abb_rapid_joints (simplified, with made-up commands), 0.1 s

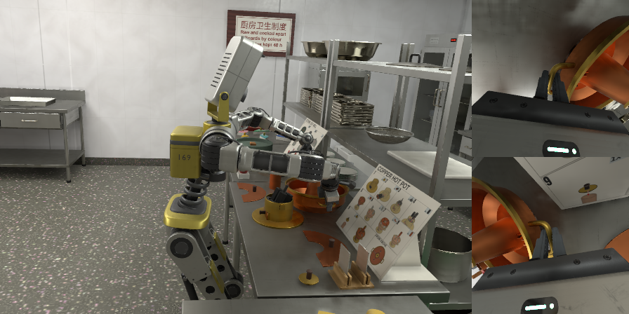R joints 88 12 -105 79 -87 47 61, 507 71 75, 16 44 -89, 10 -90 -42, 10. L joints 97 65 -120 71 -52 69 0, 467 397 72, 1 -43 -90, 11 -90 42, 10. Torso joints 402. Base. Camera 110 -1441 690, 0 96 -27, 100 1 5
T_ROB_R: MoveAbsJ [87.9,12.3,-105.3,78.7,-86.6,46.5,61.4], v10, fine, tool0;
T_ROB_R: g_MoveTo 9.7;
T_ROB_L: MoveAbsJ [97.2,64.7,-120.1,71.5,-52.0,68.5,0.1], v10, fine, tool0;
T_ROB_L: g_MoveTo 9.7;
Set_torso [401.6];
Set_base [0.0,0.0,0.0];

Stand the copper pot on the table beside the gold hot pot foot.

T_ROB_R: MoveAbsJ [87.4,12.5,-105.7,78.8,-87.3,45.8,61.7], v40, fine, tool0;
T_ROB_R: g_MoveTo 0.0;
T_ROB_L: MoveAbsJ [96.4,64.6,-120.0,71.2,-51.8,68.0,-0.1], v40, fine, tool0;
T_ROB_L: g_MoveTo 0.1;
Set_base [-0.2,0.0,0.0];
